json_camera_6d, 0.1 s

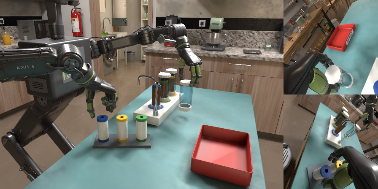R -138 56 727, -1 94 35, 69 -25 69, 54, tips 15 12 125, 24 81 125, 6 82 125, -10 40 66, -21 39 60. L 195 -58 910, -2 94 35, -53 -30 79, 50, tips 16 -15 125, 24 -81 126, 6 -79 125, -10 -43 56, -22 -42 51. Base. Camera 432, 1 -94 -35
{"right": {"position": [-0.138, 0.056, 0.727], "rotation": [-0.728, -0.248, 0.640, 0.686, -0.246, 0.685], "gripper": 0.054, "thumb": [0.015, 0.012, 0.125], "index": [0.024, 0.081, 0.125], "middle": [0.006, 0.082, 0.125], "ring": [-0.010, 0.040, 0.066], "little": [-0.021, 0.039, 0.060]}, "left": {"position": [0.195, -0.058, 0.910], "rotation": [-0.845, 0.172, -0.506, -0.534, -0.303, 0.789], "gripper": 0.050, "thumb": [0.016, -0.015, 0.125], "index": [0.024, -0.081, 0.126], "middle": [0.006, -0.079, 0.125], "ring": [-0.010, -0.043, 0.056], "little": [-0.022, -0.042, 0.051]}, "base": [0.000, 0.000, 0.000]}

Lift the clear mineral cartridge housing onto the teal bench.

{"right": {"position": [-0.138, 0.056, 0.727], "rotation": [-0.728, -0.248, 0.640, 0.686, -0.246, 0.685], "gripper": 0.054, "thumb": [0.015, 0.012, 0.124], "index": [0.023, 0.081, 0.125], "middle": [0.006, 0.082, 0.126], "ring": [-0.010, 0.040, 0.067], "little": [-0.021, 0.039, 0.060]}, "left": {"position": [0.197, -0.033, 0.919], "rotation": [-0.902, 0.139, -0.409, -0.432, -0.322, 0.843], "gripper": 0.036, "thumb": [0.017, -0.038, 0.121], "index": [0.023, -0.069, 0.124], "middle": [0.006, -0.068, 0.122], "ring": [-0.010, -0.043, 0.056], "little": [-0.021, -0.042, 0.051]}, "base": [0.000, 0.000, 0.000]}
